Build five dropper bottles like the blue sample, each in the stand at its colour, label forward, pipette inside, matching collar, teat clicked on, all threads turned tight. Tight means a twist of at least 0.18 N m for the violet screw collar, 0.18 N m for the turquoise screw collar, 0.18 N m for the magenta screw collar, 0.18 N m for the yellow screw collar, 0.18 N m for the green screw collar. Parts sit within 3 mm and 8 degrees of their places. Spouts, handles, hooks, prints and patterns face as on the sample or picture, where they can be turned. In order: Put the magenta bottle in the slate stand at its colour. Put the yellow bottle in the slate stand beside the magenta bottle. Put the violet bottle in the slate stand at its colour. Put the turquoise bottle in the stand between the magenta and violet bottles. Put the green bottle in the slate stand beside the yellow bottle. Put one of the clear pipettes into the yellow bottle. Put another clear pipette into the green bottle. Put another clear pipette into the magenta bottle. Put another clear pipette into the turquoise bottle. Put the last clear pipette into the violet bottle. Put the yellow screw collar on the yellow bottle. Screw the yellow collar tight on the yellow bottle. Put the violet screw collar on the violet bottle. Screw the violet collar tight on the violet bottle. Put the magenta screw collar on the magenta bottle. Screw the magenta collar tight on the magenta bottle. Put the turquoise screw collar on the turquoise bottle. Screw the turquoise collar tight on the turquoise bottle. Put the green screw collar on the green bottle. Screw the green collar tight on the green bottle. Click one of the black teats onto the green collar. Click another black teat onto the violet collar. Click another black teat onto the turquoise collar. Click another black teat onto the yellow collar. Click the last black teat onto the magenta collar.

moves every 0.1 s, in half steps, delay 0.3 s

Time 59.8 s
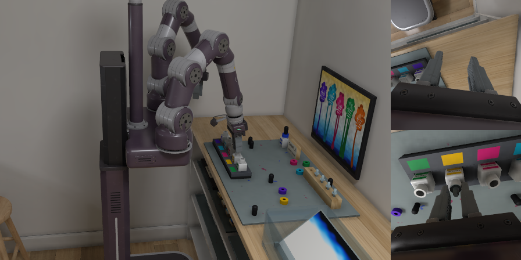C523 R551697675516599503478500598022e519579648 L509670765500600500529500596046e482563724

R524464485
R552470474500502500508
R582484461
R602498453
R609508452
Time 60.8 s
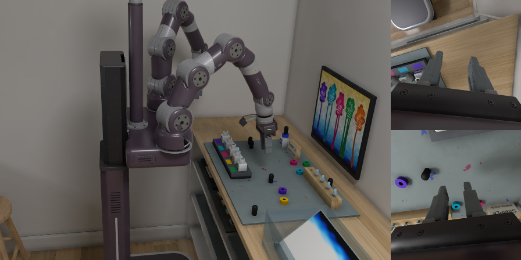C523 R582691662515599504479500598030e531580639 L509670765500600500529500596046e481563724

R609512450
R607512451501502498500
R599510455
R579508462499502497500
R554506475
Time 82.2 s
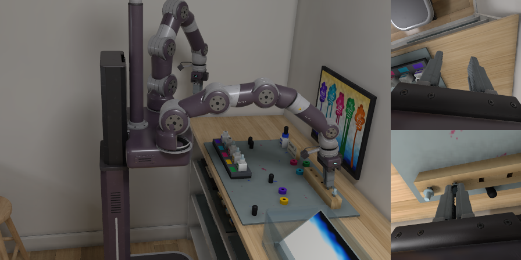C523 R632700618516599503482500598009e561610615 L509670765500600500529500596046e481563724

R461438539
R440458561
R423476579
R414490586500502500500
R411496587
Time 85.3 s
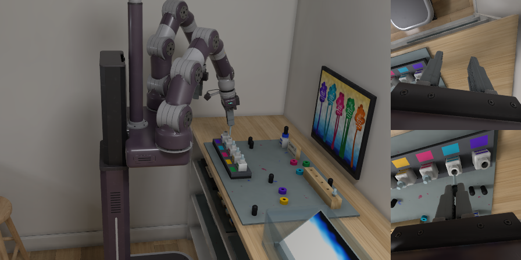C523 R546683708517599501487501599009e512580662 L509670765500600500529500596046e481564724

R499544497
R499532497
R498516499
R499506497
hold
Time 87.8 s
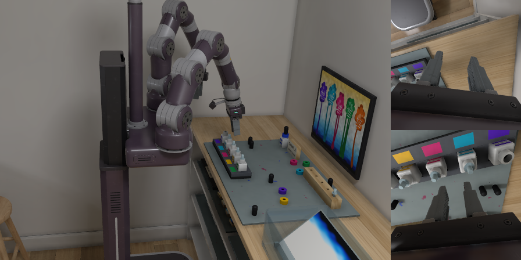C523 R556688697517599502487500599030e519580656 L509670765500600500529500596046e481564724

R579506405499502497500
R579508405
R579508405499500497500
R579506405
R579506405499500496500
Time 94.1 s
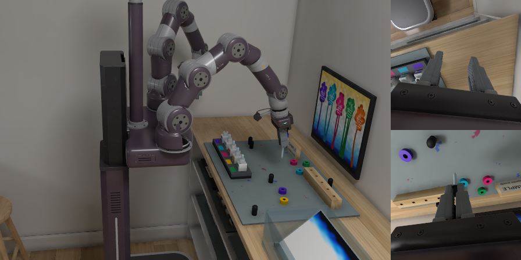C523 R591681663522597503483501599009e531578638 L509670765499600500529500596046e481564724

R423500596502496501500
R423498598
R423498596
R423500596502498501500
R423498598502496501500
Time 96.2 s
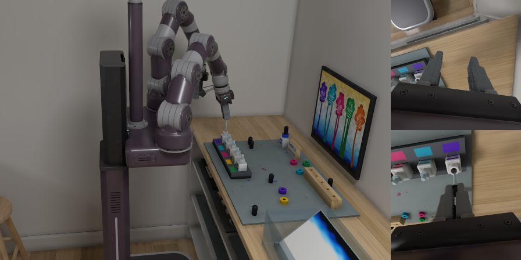C523 R543682725522597504478501597009e509587670 L509670765500600500529500596046e481563724

R499548497
R501544498
R499532497
R499518497
R498508499
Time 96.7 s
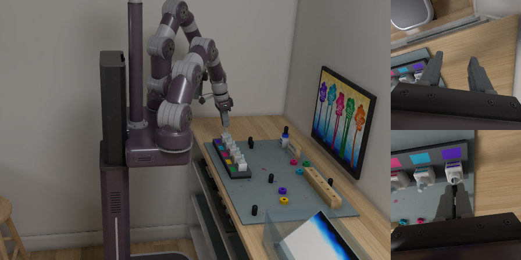C523 R542692725522598504478501598009e510591673 L509670765500600500529500596046e481563724

hold
hold
hold
hold
R499498496
hold
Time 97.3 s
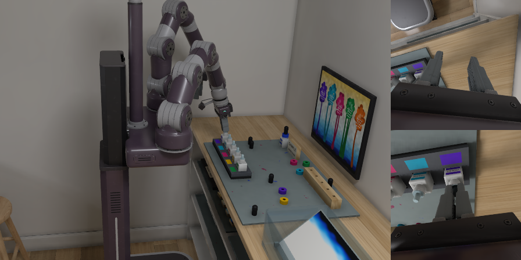C523 R542697725522597504478501597009e510594674 L509670765500600500529500596046e481563724

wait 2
R501498498500500500513
hold
R499498497
hold
R499490497
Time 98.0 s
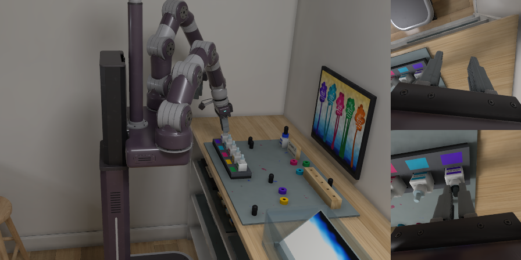C523 R542697725522597504478501597022e510594674 L509670765500600500529500596046e481563724

R499476497
R501458492500498500500
R506442483499494502500
R515444459499488502528
R525462430499478504500
R536486407498472506500
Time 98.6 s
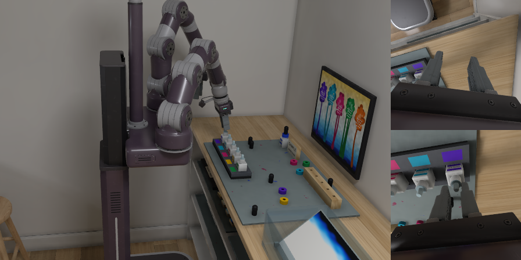C523 R543692724522597504477501597022e510591672 L509671765500600500529500596046e481564724

R542506394498468506500
R544518388496466505500
R544520388496466505500
R542522388494466504500
R543522386494464504500
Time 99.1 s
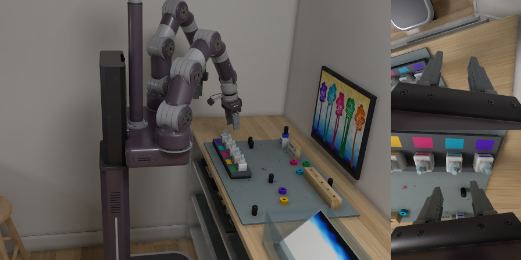C523 R551685703516598508455500589050e516579656 L509670765500600500529501596046e481564724

R543522386494466504500
R543520386494466504500
R544522384494466504500
R544522384493466502500
R544522384493466502500
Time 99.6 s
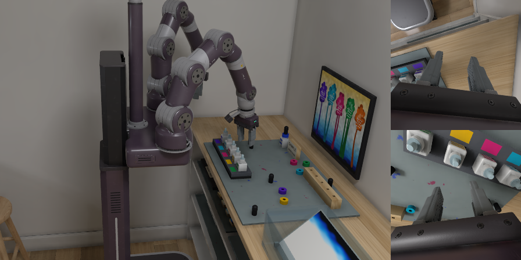C523 R563691674508599509429499571050e526578642 L509670765500600500529501596046e482564724

R544522384493464502500
R545522385493464502500
R545522385493466502500
R544522384491466501500
R544522384491466501500
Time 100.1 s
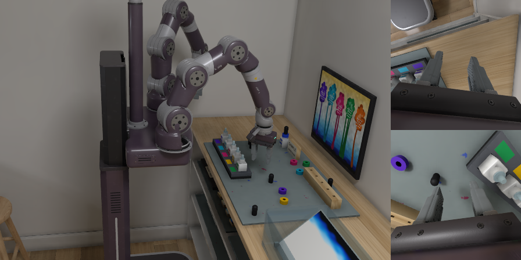C523 R574697644502600507410499544050e537582627 L509670765500600500529501596046e481564724

R541526391492468499500
R538532401492470499500
R529534425494478500500
R518532455496486499500
R507524481
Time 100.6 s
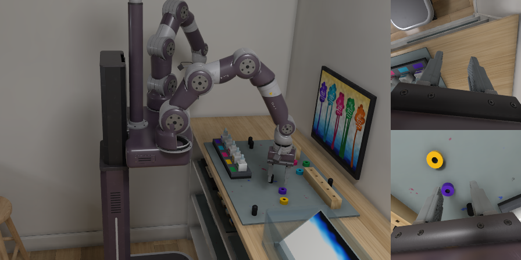C523 R586703616499600503401498516050e546590613 L509670765500600500529500596046e481564724

hold
R501502498498500499500
R500498500
hold
R498506499
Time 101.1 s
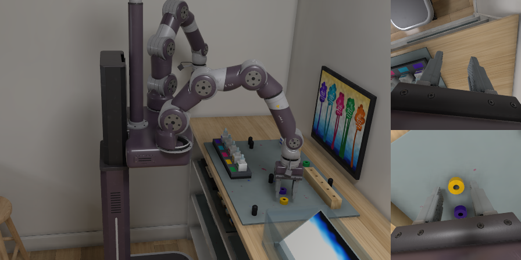C523 R589710607499600501400499507050e550595610 L509670765500600500529500596046e481564724

R496520499
R496528499
R498528499
R498520499
R498508499
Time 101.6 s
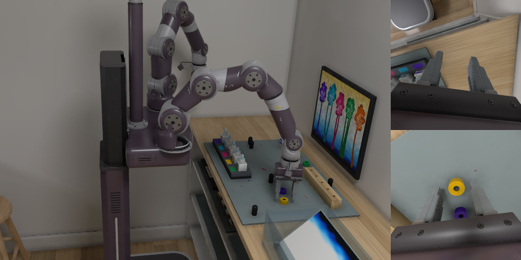C523 R589712607499600500400499507050e551598610 L509670765500600500529500596046e481564724

hold
hold
R498498499500500500460
R498498499500500500460
R498498499500500500460
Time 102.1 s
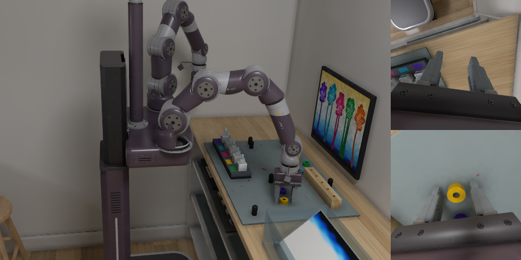C523 R589716607499600500400499507050e552600610 L509670765500600500529500596046e481564724

hold
hold
hold
R500500500500500500465
hold
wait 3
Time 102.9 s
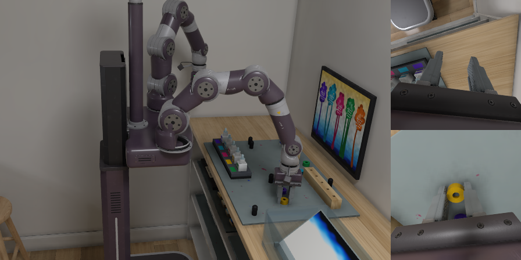C523 R589716607499600500400499507030e552600610 L509670765500600500529500596046e481564724

hold
R498484499
R498464499
R498436499
R497414503500498500500
R491412514500488500500
R482424527500476500500
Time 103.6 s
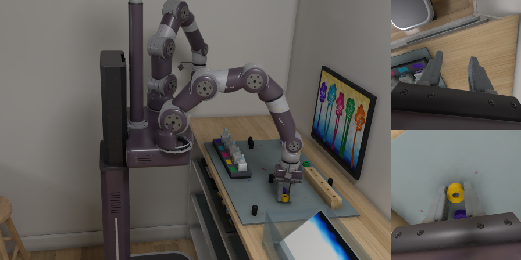C523 R589711607499600500400499507030e551597610 L509670765499600500529500596046e481564724

R469442552500454500500
R455460577499432502500
R444478597499416502500
R439490606501410503500
R438496609502406501500
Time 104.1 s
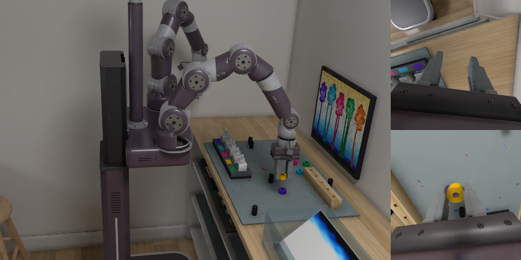C523 R583692618500600499403500475030e538581616 L509670765499600500529500596046e482564724

R438498607502406501500
R436498609502404501500
R436498609503406503500
R438498607503408503500
R442498603502410501500
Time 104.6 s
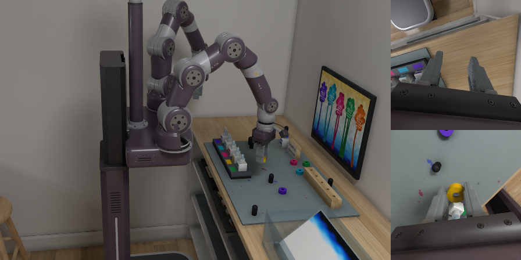C523 R568690646500600498455499411030e529577631 L509670765499600500529500596046e482564724

R449498590502422501500
R457500572502436501500
R471504547502456501500
R482506527502474501500
R492504512502488501500
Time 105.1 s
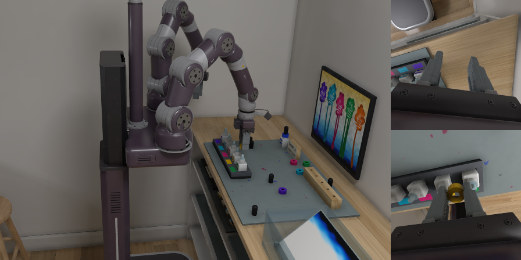C523 R555690669500600498521498402030e523577642 L509670765500600500529500596046e482564724

R497500503
hold
hold
R498508499
R498516499
R498522499
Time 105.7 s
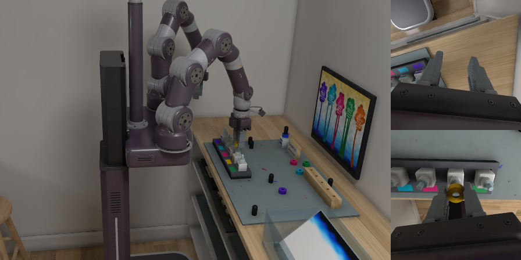C523 R552691674500600499538499407030e521578646 L509670765500600500529500596046e481564724

R499526497
R501524498
R501518498
R501512498
R499508497502504501500
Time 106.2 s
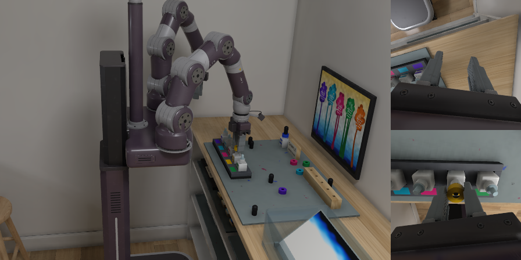C523 R552696674500600499538499407030e523580648 L509670765500600500529500596046e481564724

R499504497502530501500
R499504497500560500500
R499504497500590500500
R499504497500608500500
R499504497500616500500
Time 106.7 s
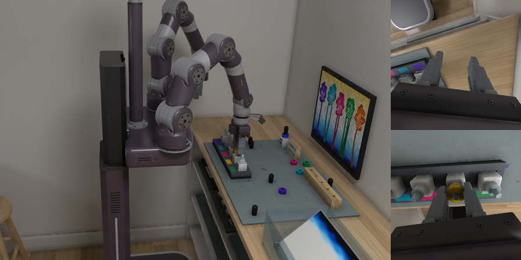C523 R552699675500600499517500401030e525582649 L509670765500600500529500596046e482564724

R499504497502618501500
R499504497502620501500
R499504497500620500500
R498504499500618500500
R498504499500620500500
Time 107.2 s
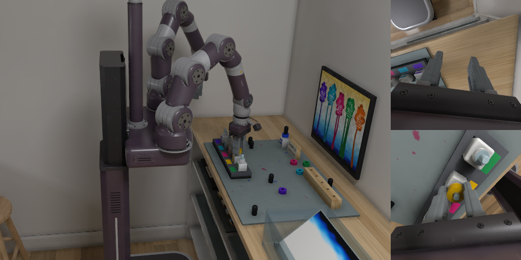C523 R552699674499600500424499435030e525582649 L509670765500600500529500596046e482564724

R498504499500620500500
R498504499500618500500
R498504499501618498500
R499504497501620498500
R499504497502620501500
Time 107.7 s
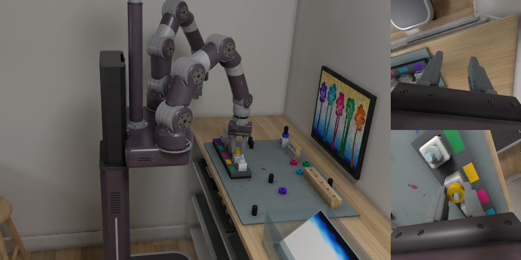C523 R551699674499600499407500536030e524583649 L509670765500600500529500596046e482564724

R499504497502620501500
R498504499500618500500
R498504499500618500500
R501504498500618500500
R501504498500620500500
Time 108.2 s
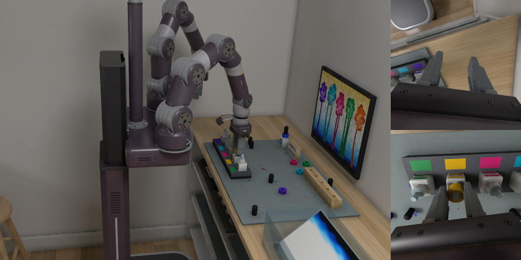C523 R551699675499600500478500598030e524583649 L509670765500600500529500596046e481564724

R501504498500620500500
R499504497500618500500
R499504497500618500500
R499504497500618500500
R499504497500618500500
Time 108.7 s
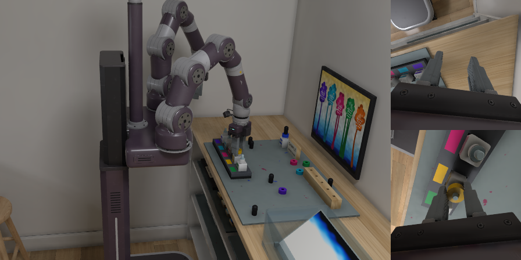C523 R551699675499600499582501557030e524583649 L509670765500600500529500596046e481564724

R499504497500614500500
R499504497500592500500
R499504497500566500500
R499504497500536500500
hold
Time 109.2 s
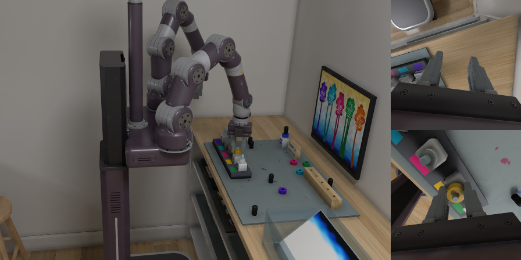C523 R552699675500600499592500462030e525583650 L509670765500600500529500596046e482564724

hold
R499498497
hold
hold
hold
R499500497500500500511
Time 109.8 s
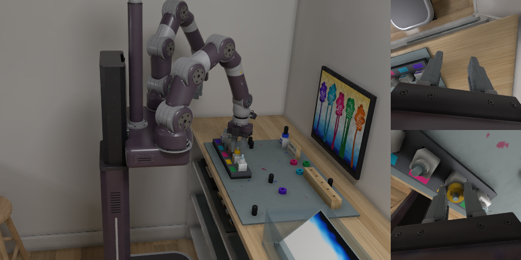C523 R552699675500600499585500448030e524583649 L509670765500600500529500596046e481564724

hold
hold
hold
R498498499500498500500
R499500497500476500500
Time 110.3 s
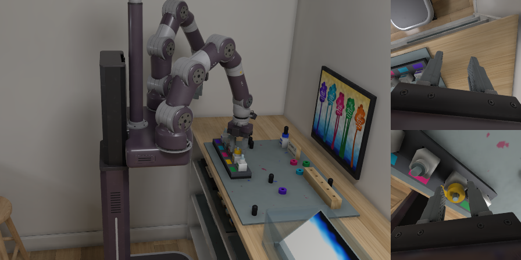C523 R552699675499600499585500448041e525583650 L509670765500600500529500596046e481564724

R499502497502446501500
R499502497502416501500
R499500497500394500500
R499500497501382498500
R499498497500380500500
R499498497500380500500
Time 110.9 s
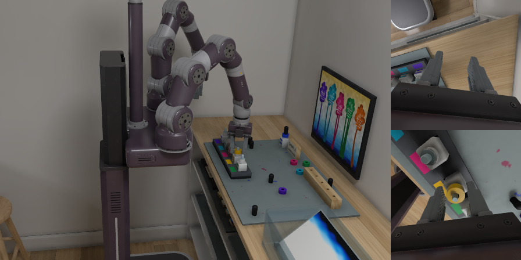C523 R552700675499600500600501491041e525583650 L509670765500600500529500596046e481564724

R499498497500382500500
R499498497500382500500
R499498497500382500500
R498498499500382500500
R499498497500382500500
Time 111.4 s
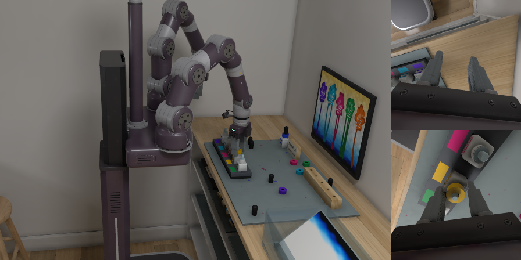C523 R552700675499600499553501585041e525583650 L509670765500600500529500596046e481564724

R499498497500380500500
R499498497500380500500
R499498497500382500500
R499498497500382500500
R499498497500380500500
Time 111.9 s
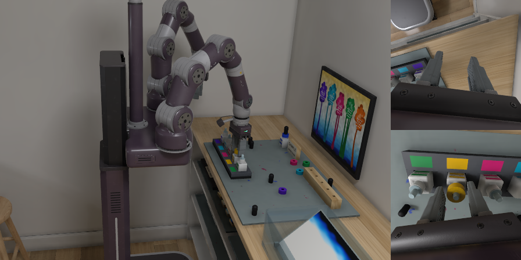C523 R552700675499600499449500586041e525583649 L509670765500600500529500596046e481564724

R498498499500380500500
R499498497500380500500
R499498497500380500500
R499498497500382500500
R501498498501382498500
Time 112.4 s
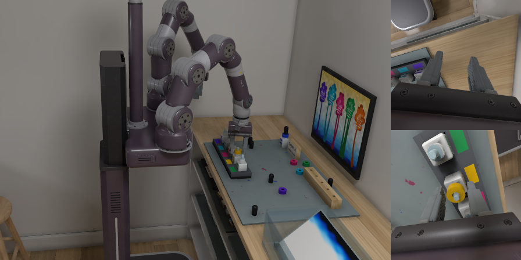C523 R552699675499600499401499483041e525583649 L509670765500600500529500596046e481564724

R499498497501380498500
R499498497500382500500
R498498499500382500500
R499498497500384500500
R499498497500402500500
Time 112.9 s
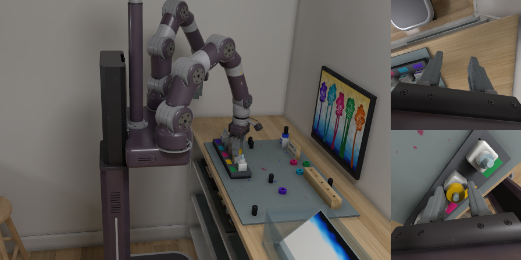C523 R552699674500600499459499409041e524583649 L509670765500600500529500596046e481564724

R499498497500428500500
R499498497500462500500
R499500497500486500483
hold
hold
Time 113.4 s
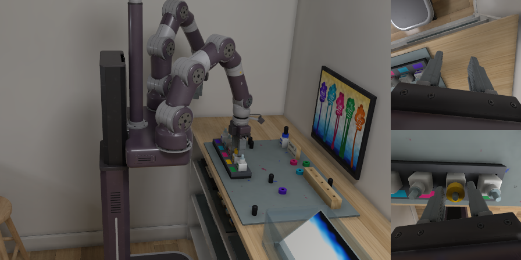C523 R552699674499600499544499410041e524583649 L509670765500600500529500596046e481564724

hold
R498498499502502501500
R498498499502524501492
R499498497500556500500
R501498498500586500500
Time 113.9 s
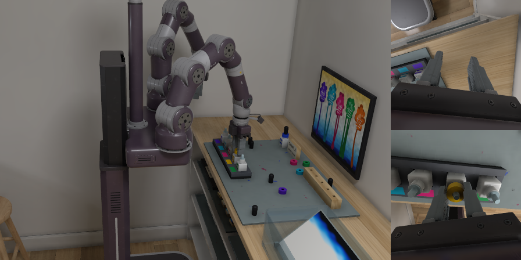C523 R552699674499600499544500410030e524583649 L509670765500600500529500596046e481564724

R501500498500606500500
R501500498501616498500
R501498498501618498500
R501498498500618500500
R501498498500618500500
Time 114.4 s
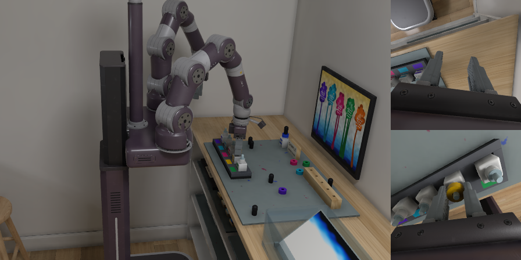C523 R551699674499600500467499406029e525583649 L509670765500600500529500596046e481564724

R501500498500618500500
R499500497500620500500
R499500497500620500500
R499498497498618499500
R499498497498618499500
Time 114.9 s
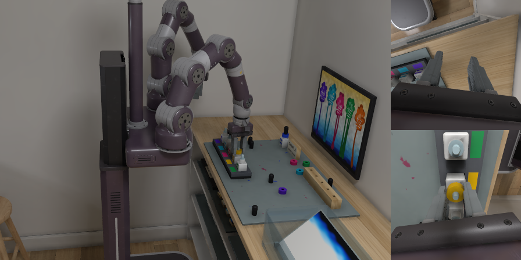C523 R552699674499600500403499475029e525583649 L509670765500600500529500596046e481564724

R499500497500618500500
R499500497500618500500
R499498497500620500500
R499498497500620500500
R499498496500620500500
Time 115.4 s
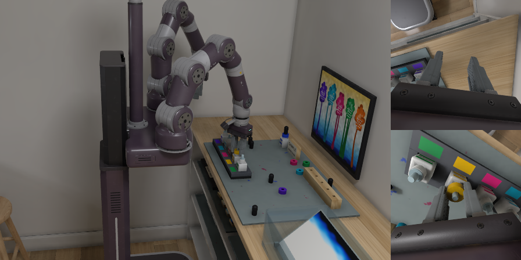C523 R552700675499600500433500574029e524583649 L509670765500600500529500596046e481564724

R499500496500618500500
R499500497500618500500
R499500497500620500500
R499498497500620500500
R499498497500620500500
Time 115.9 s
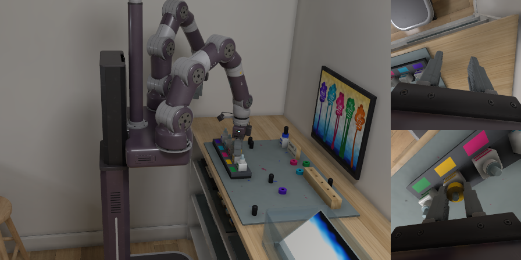C523 R552700675499600500545501589029e525583649 L509670765500600500529500596046e481564724

R499498497500618500500
R499500497500620500500
R499500497500616500500
R499498497500596500500
R499498497500572500500
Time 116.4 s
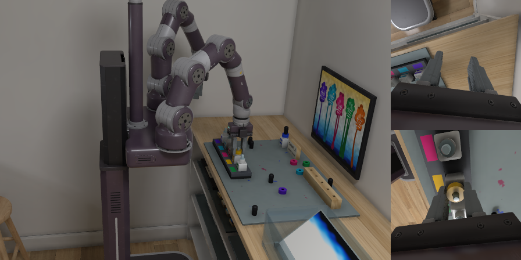C523 R552700675499600499599501511029e525583649 L509670765500600500529500596046e482564724

R499498497500540500500
hold
hold
R499498497500500500512
hold
